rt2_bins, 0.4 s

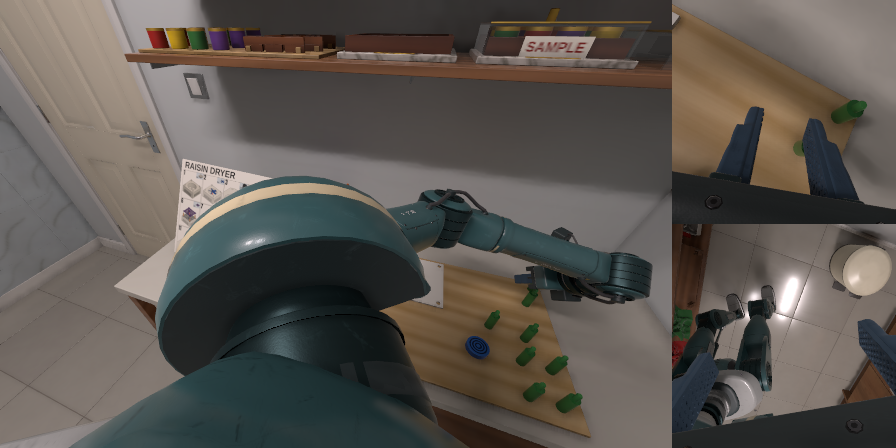R 285 -305 478, 0 0 -100, 0 -100 0, 110. L 591 373 104, 16 60 -78, 97 -26 -1, 33. Base. Head 77 38. Camera 49 84 588, 18 77 -62, 97 -22 0

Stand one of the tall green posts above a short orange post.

0 128 128 128 128 128 128 0 145 109 124 132 126 123 180 128 128 128 128 128
